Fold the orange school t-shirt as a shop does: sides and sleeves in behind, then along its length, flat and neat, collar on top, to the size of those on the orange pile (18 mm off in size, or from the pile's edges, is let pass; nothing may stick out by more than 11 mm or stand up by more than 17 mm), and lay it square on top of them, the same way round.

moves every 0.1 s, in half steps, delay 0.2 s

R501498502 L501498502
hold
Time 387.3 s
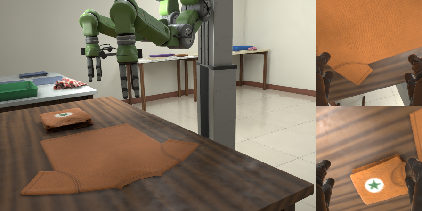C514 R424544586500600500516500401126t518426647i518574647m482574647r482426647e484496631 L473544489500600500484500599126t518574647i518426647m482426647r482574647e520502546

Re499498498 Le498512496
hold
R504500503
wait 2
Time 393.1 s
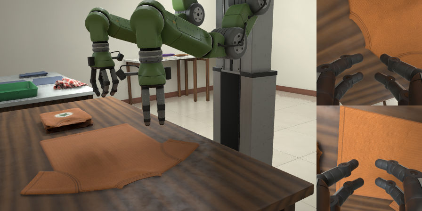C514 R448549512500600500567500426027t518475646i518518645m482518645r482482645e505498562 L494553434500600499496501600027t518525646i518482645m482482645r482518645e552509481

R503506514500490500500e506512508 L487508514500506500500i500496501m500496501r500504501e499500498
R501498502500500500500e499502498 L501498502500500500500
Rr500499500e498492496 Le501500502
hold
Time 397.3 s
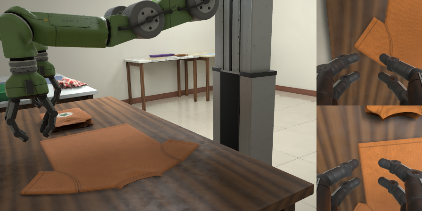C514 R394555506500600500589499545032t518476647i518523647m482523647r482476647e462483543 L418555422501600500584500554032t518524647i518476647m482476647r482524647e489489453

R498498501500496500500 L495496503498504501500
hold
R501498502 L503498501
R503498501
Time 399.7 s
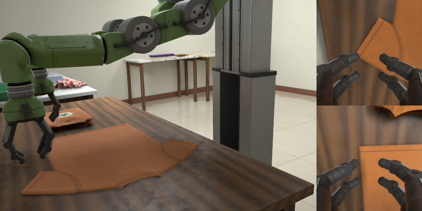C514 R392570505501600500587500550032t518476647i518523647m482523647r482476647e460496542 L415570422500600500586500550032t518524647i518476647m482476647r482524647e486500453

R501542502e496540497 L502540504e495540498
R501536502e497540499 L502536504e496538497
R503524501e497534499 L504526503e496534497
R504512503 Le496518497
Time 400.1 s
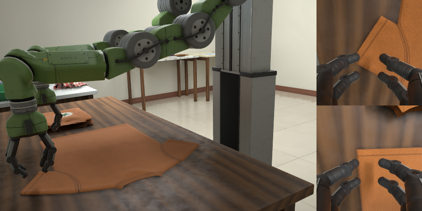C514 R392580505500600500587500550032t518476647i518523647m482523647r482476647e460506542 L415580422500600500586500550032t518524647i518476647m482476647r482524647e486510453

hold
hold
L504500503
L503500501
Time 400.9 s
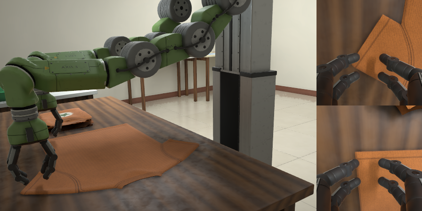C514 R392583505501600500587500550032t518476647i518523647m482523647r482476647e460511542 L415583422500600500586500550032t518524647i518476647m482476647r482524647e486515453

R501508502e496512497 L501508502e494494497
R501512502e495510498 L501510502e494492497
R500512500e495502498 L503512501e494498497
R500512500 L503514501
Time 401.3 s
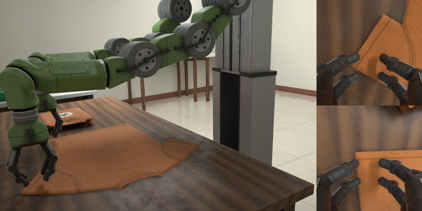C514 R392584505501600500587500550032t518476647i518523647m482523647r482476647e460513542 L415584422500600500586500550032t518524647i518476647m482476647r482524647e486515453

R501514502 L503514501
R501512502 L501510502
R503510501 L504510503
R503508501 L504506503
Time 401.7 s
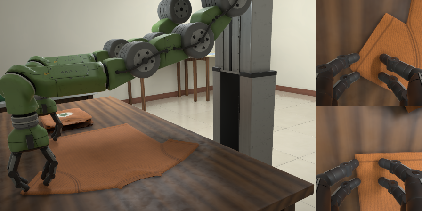C514 R392587505501600500587499550032t518476647i518523647m482523647r482476647e459514542 L415588422500600500586500550032t518524647i518476647m482476647r482524647e486515452

R501504502 L504504503
L504504503
hold
Ri500501500m500501500
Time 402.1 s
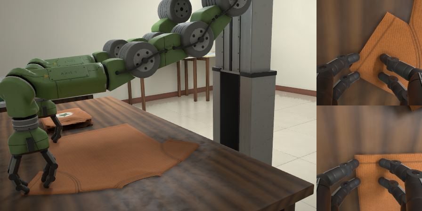C514 R391589505501600500587500550032t518476647i518524647m482524647r482476647e458514541 L415589421500600500586500550032t518524647i518476647m482476647r482524647e485515452

hold
Rt500502500i500499500m500498500r500502500 Lt500498500i500502500m500502500r500499500
R504502503t500505500i500495500m500495500r500505500 Lt500495500i500505500m500505500r500495500
R506502503t500505500 L507504505
R507502505t500505500m500495500r500505500 L510504506t500495500i500505500m500505500
R507502505t500504500i500495500m500495500r500504500 L510504506t500495500i500505500m500505500r500496500
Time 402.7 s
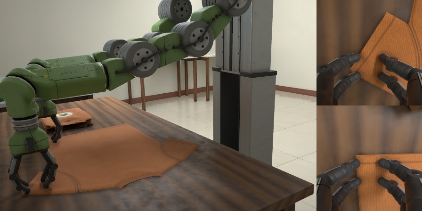C514 R392589505501600500587500550027t518479647i518522646m482521647r482479647e458514541 L415589422500600500586500550027t518521647i518479647m482478647r482522646e485515452

R507502505t500508498i500490497m500490497r500511497 L507504505t500497499i500505499m500505499r500496499
R507502505t500516493i500479491m500479491r500522490 L507504505t500488495i500518493m500517493r500483494
Rt500517492i500477489m500476489r500524488 L507504505t500482492i500526488m500525488r500475489
R503500501t500509496i500488495m500488495r500512495 Lt500487495i500518492m500518492r500482493
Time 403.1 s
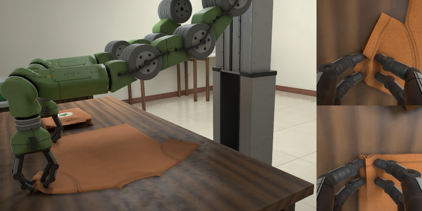C514 R393590506501600500587499550011t518486646i518514645m482514645r482487645e460515542 L416590422500600500586500550016t518516646i518484646m482484646r482517646e487517453

Rt500503500i500495500m500494499r500506499 Lt500494499i500508497m500508497r500492497
Rt500501500i500499500m500498500r500502500 Lt500498500i500504499m500504499r500496499
Rt500500501i500500501m500500501r500500501 Lt500500501i500501501m500501501r500499501
Rm500499500r500501500
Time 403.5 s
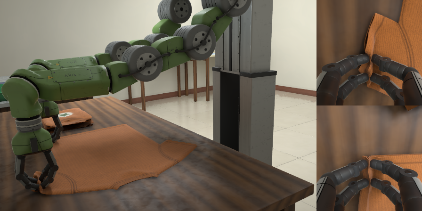C514 R393590506500600500587500550002t518491644i518508644m482509644r482492644e460516543 L416590423500600500586500550000t518509644i518493643m482492643r482508643e487518453

Rt500505498i500493498m500493497r500508497 Lt500495499i500508497m500508498r500492498
Rt500511495i500485493m500485493r500516493 Lt500489495i500517492m500516492r500484492
Rt500513494i500483492m500482492r500518492 Lt500488495m500517492r500483492
Lt500488494i500518491
Lm500517492
Ri500483492m500482491r500518491 Lr500483492
Rt500513494
hold
L503500501
R501498502 L505498502
R504496503 L505494502
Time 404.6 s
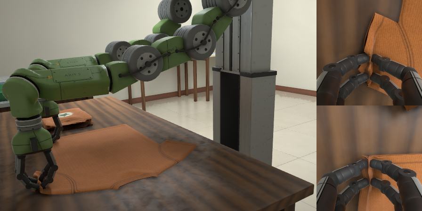C514 R393590506501600500587500550001t518491645i518508644m482509645r482492645e460516543 L416590423500600500586500550000t518509645i518493644m482493644r482508644e487518453

R504494503 L505490502
R504492503 L506484503
R504490503 L507480505
R505488504 L508476507
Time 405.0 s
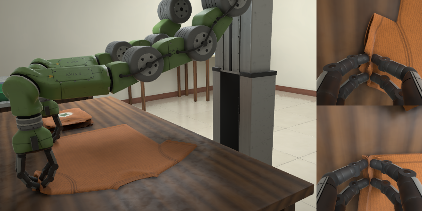C514 R393589506501600500587499550001t518491645i518508644m482509645r482492645e461516543 L417589423500600500586500550000t518509645i518493644m482493644r482508644e488518453

R506486503 L513474507
R507486505 L517470511
R510484506 L523466513
R514482509 L527460517
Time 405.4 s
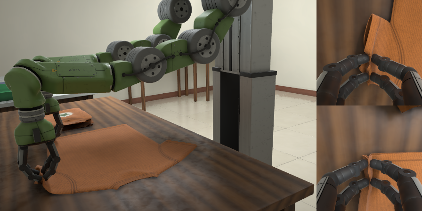C514 R394587506500600500587500550001t518491645i518508644m482509645r482492645e461515543 L419584424500600500586500550000t518509645i518493644m482493644r482508644e490519454

R516482509500498500500 L533460519e523510513
R516484509 L539462522e524516512
R516486509 L544464527
R517488511 L545470528
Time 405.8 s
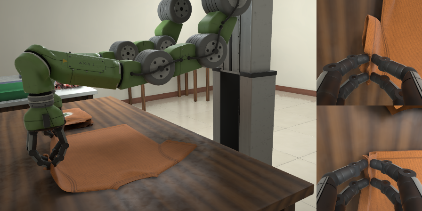C514 R396584508500600500587500550001t518491645i518508644m482509645r482492645e464516545 L424576427499600499586501550000t518509645i518493644m482493644r482508644e496521457

R517490511 L545476528
R515492510 L544480527
R514494509 L540484524
R513496507 L535490522
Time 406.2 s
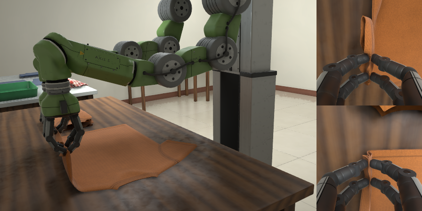C514 R400581510500600500586500550001t518491645i518508644m482509645r482492645e468516547 L434569433499600499586501550000t518509645i518493644m482493644r482508644e504524461

R511498508 L530492518
R508498507 L526494515
R507498505 L521496514
R505496502 L515498510
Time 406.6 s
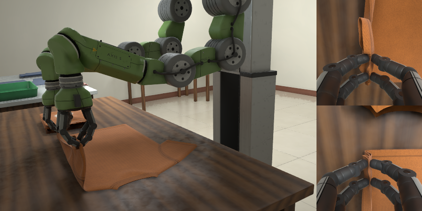C514 R402581511500600500586500550001t518491645i518508644m482509645r482492645e470517548 L441567437499600499586501550000t518509645i518493644m482493644r482508644e511525465

R505498502 L510498506
R504500503
hold
hold
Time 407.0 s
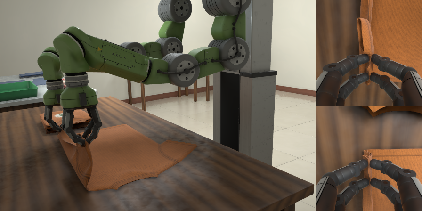C514 R403580512500600500586500550001t518491645i518508644m482509645r482492645e471517548 L444567439500600500586500550000t518509645i518493644m482493644r482508644e514525466

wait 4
L500500500
hold
hold
hold
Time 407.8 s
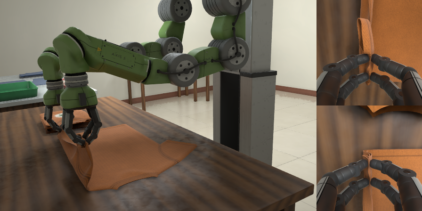C514 R403580512500600500586500550001t518491645i518508644m482509645r482492645e471517548 L444567438500600500586500550000t518509645i518493644m482493644r482508644e513525466

L505498504
R504498503499500503500 L509498504
R506500503497500504500 L513500507499500503500
R509500504496500505500 L517500511
R510500506497500506500 L524502515497500504500
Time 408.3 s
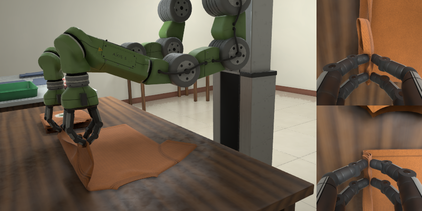C514 R403581512499600500586501550001t518491645i518508644m482509645r482492645e471518549 L445567439500600500586500550000t518509645i518493644m482493644r482508644e514525466

R511500508497500506500 L527502517496500505500
R511500508496500509500 L533506519498500505500
R513502507494500510500 L534508521498500505500
R515504508494500510500 L539514522497500506500
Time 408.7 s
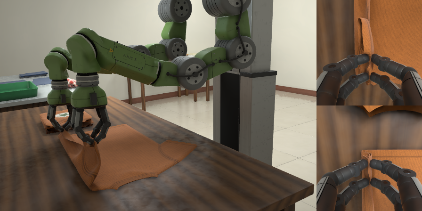C514 R405581513495600497586506550001t518491645i518508644m482509645r482492645e476520551 L450568442496600498586505550000t518509645i518493644m482493644r482508644e520528469

R514506509493500513500 L539516522495500507500
R514508509493500513500 L539520522495500507500
R514508509491500514500e516510509 L537526523495500507500e552536520
R514510509491500514500 L537530523495500507500
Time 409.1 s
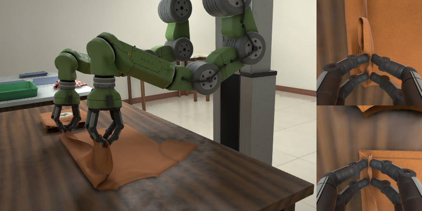C514 R407582514487599493585515550001t518491645i518508644m482508645r482492645e483525555 L457570446491600495586510550000t518509645i518493644m482493644r482508644e531533474

R513510507491500514500i500483492 L534530521496500509500
R510508506491500514500 L530530518496500509500
R510510506493500513500 L528530514497500506500
R510510506492500511500 L523528513497500506500
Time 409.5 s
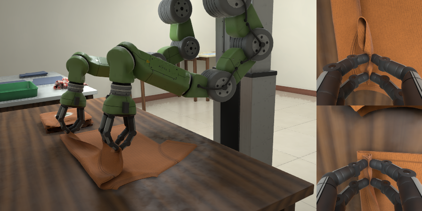C514 R409584515476596486583528548001t518491645i518508644m482508644r482492645e492529560 L465577451484598491585519550000t518509645i518493644m482493644r482508644e543540478

R507508505494500510500m500482491 L520526512497500506500
R506506503496500509500 L517522511496500505500
R506504503495500507500 L514518509496500505500
R506506503495500507500 L513516507
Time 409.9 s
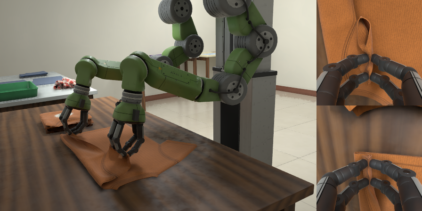C514 R411586516468593482580536547001t518491645i518507644m482508644r482492645e498533563 L470583453479597488584524549000t518509645i518493644m482493644r482508644e553544481

R504504503497500506500 L510512506499500503500
R504502503 L506508503499500503500
R503502501499500503500 L505506502499502503500
hold
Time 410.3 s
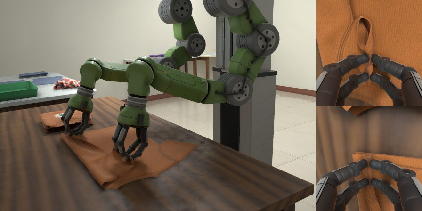C514 R411587517464591479579541546001t518491645i518507644m482508644r482492645e502535565 L472587455477596486583527549000t518509645i518493644m482493644r482508644e558545483

hold
L501498502
hold
hold
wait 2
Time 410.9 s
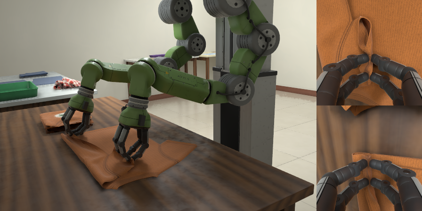C514 R411588517463591479578542546001t518491645i518507644m482508644r482492645e503535566 L472587455476596486583528548000t518509645i518493644m482493644r482508644e559546483

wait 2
R500498500 L500498500
L499498498
L496498497
L495498498
R500498500 L496498497
L499498498
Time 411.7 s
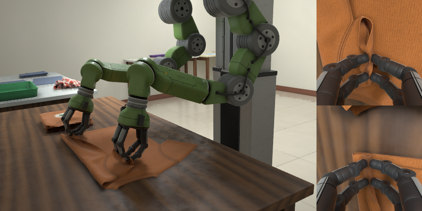C514 R411587517463591479578542546001t518491645i518507644m482508644r482492645e502535566 L471587454476596486583528548000t518509645i518493644m482493644r482508644e558546483

hold
L500500500
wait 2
Lt500488495
Rt500506496i500492496m500490495r500510495 L503498501t500495497i500509495m500508495r500491495
Rt500492500i500508501m500507500r500493500 Lt500509501i500493501m500492501r500507501
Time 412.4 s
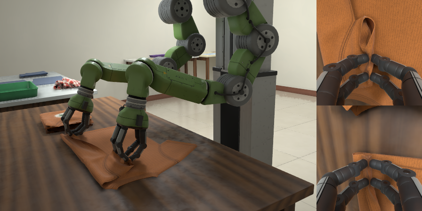C514 R411587517463591479578542546001t518491645i518507644m482508644r482492645e502535566 L471587454476596486583527548000t518509645i518493644m482493644r482508644e557546483

R503498501t500483501i500519503m500518502r500482502 Lt500518502i500481502m500481502r500519502
Rt500481502i500522503m500521502r500479502 Lt500520502i500478502m500479502r500521502
Rt500487501i500516502m500516502 Lt500513502i500484502m500484502
Rt500495500i500507500m500507500r500493500 Lt500504501m500493501r500507501
Rm500503501r500498500 Li500498500
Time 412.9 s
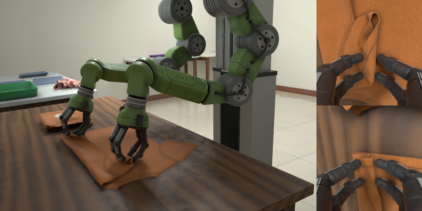C514 R411587517463591479578542546029t518476646i518521646m482521646r482479646e502535566 L471587454476596486583528548029t518524646i518479646m482479646r482522646e558546483

Rt500501500i500503500 Lt500499499
R501498502 L501498502r500499500
Ri500503501 L501496502
R503496501 L503494501
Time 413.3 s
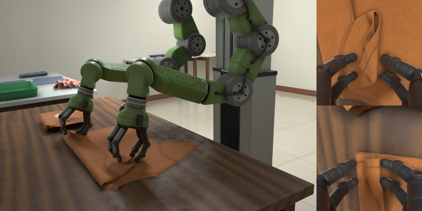C514 R411587516463591479578542546039t518472646i518527646m482527646r482472646e502535566 L471587454476596486583528548040t518528647i518472647m482472647r482529647e558546483

R503494501i500502501m500502500 L504494503
R504494503 L504494503
R504492503i500499500m500501500 L505492502
R504488503501500497500m500499500 L506488503
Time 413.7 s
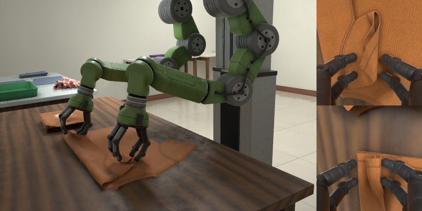C514 R411586517464591479578542546041t518472646i518529647m482528647r482472646e502535566 L471586454476596486583528548040t518528646i518472646m482472647r482528647e558545483

R505484502503500496500 L506486503501498497500
R506480503505500493500e487506493 L506482503503498494500e495494498
R509478504507500487500 L507478505505500493500e484490495
R510472506506500486500 L507474505506500490500e481490494
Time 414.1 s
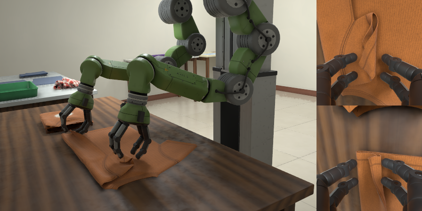C514 R412584517465591480579541546040t518472646i518529647m482528647r482472646e502534565 L472584455477596487583527548040t518528646i518472646m482472647r482528647e558545483

R514468509509500486500e481478490 L509470504506500490500e486494496
R516466509511500483500 L509468504506500490500
R519462510512500480500 L509462504507500487500
R517458511512500480500 L509460504507500487500
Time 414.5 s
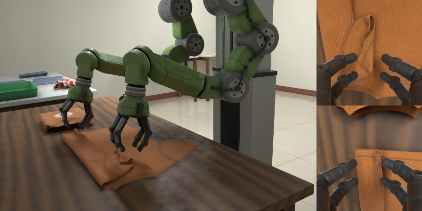C514 R414579518474595485582531548040t518472646i518528647m482528647r482472646e498532564 L474579456483598491585520549040t518528646i518472646m482472647r482528647e554543482

R520460512512500480500 L509462504507500487500
R519462510511500483500 L507464505507500487500
R518466508509500484500 L507468505506500490500
R516472509509500486500 L505472504505500493500
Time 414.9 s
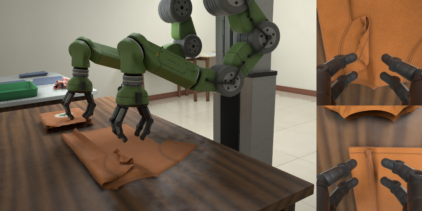C514 R419571521488599493586514550040t518472646i518528647m482528647r482472646e493525561 L475570457492600495586509550040t518528646i518472646m482472647r482528647e549536480

R514476509506500490500e484494491 L504476503503500494500
R509482504505500493500 L505484502502500495500
R505490504503500494500 L504492503503500496500
L501496502
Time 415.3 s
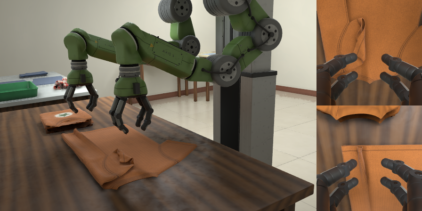C514 R422564523498600498586503550040t518472646i518528647m482528647r482472646e490520559 L477564457498600499586502550040t518528646i518472646m482472647r482528647e547528479

hold
hold
R499500498t500502500i500497500m500497500r500502500 L499500498t500498501i500502501m500503500r500497500
R496502497t500505500i500494500m500495500r500505500 L496502497t500496501i500505501m500506500r500494500
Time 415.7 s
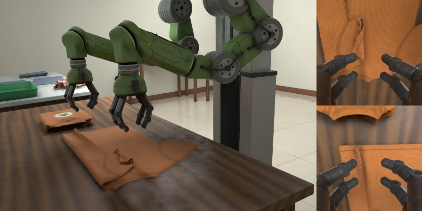C514 R423563523500600500587500550040t518472646i518528647m482528647r482472646e489519558 L477563457500600500587500550040t518528646i518472646m482472647r482528647e546526479

R493506495m500495500 L490506494t500496500i500505500
R487510493t500504500i500495500m500495500r500504500 L485508490t500494500i500506500m500506500r500494500
R484512491t500504500i500494500m500495500r500504500 L480512488t500494500i500506500m500506500r500494500
R483514489500500500500t500504500i500495500m500495500r500504500 L477516487500500500500t500495500i500506500m500506500r500494500
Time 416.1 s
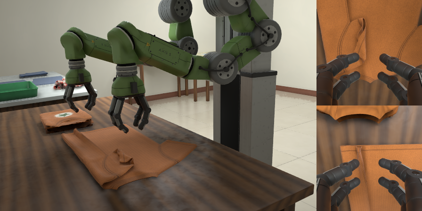C514 R421564522501600500587499550031t518477646i518523647m482523647r482476646e488519558 L475564456500600500586500550032t518524647i518476647m482477647r482523647e545527479

R480518488t500504500i500494500m500495500r500504500 L477518487t500495500i500506500m500506500r500494500
R478520489500500500500t500504500i500494500m500495500r500504500 L476520485500500500500t500495500i500506500m500506500r500494500
R480524488t500504500i500494500m500495500r500504500 L476524485t500495500i500506500m500506500r500494500
R481526490502500499500t500504500i500494500m500495500r500504500 L477526487500500500500t500495500i500506500m500506500r500494500e477508492
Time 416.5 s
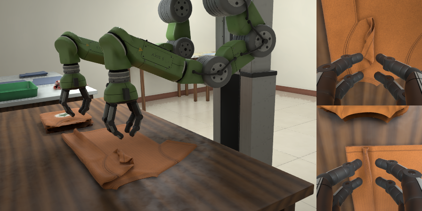C514 R417568520501600500587499550020t518482646i518517647m482518647r482480646e484520555 L470568453501600501586499550018t518517647i518483647m482483647r482516647e540529477

R484528491t500504500i500495500m500495500r500504500 L481528490t500498499i500503499m500502499r500498499e482504492
R486528491500500500500t500504500m500495500r500504500 L484528491t500494498i500509497m500508497r500492497
R489528492t500504500r500504500 L486528491500500500500t500498500i500502500m500502500r500499500
R490528494500500500500t500503500r500504500 L487528493t500497499i500505498m500505498r500495498
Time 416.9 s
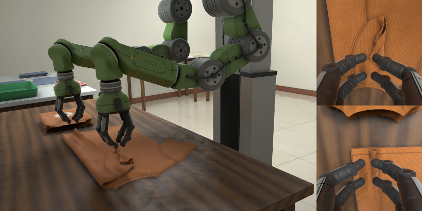C514 R412575517503600502586497550008t518487646i518511647m482512647r482485646e479522553 L464575450502600501586498550007t518512646i518489647m482489646r482511646e534531475

R494528497t500501500i500498499m500498499r500501500 L493528495t500494498i500510496m500510496r500490496
R496528497500500500500t500504499i500493497m500493497r500506498 L495526496t500500501i500499501m500498501r500501501
R497524499t500501500i500500499m500501500r500502500 L496524497500500500500r500503502
R500522500499500498500t500502499i500498499m500498499r500503499 L497524499
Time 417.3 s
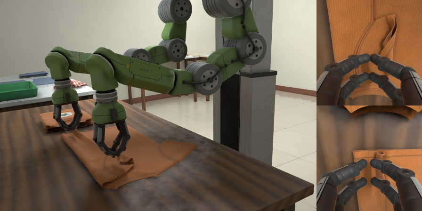C514 R410581516503600502586496550003t518490646i518509646m482509646r482488646e476524551 L462581449502600501587497550000t518508645i518495645m482494645r482506645e532534474

R500520500t500499500i500503501m500503501r500500501 L500520500
R500518500500500500500t500499501m500502501 L501518502500500500500i500499500r500501500
R500514500t500499501 L501514502
R501510502 L501510502
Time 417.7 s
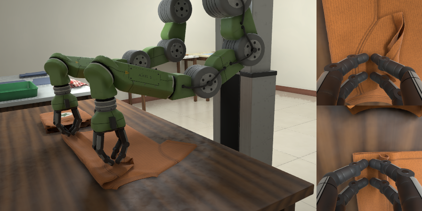C514 R410587515505600502586495550000t518491646i518508646m482508646r482491646e475526551 L461586448503600502586497550002t518509647i518491647m482490647r482509647e531536473

R503506501500500500500 L501506502
R503502501
L502500499
R501500502
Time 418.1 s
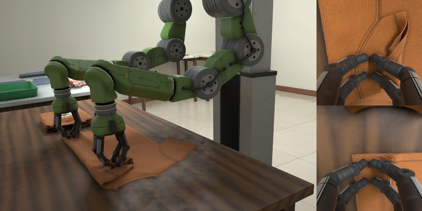C514 R409589515505600502586495550002t518491647i518509646m482509646r482490646e475527551 L461589448503600502586497550002t518509647i518491647m482490647r482509647e531537473

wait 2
L501502502i500499500
hold
L503502501
L503504501
